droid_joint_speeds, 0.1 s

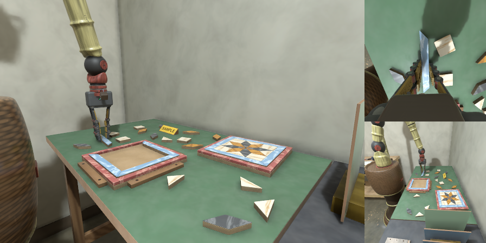R joints -28 17 44 101 -1 18 -60, 431 210 846, 0 0 -100, 100 -2 0, 21. Torso joints 288. Camera 206 -588 1059, 62 76 -20, 78 -63 0

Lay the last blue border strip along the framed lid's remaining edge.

[-0.01, -0.05, -0.02, 0.03, 0.00, 0.04, 0.00, 0.87, 0.000]
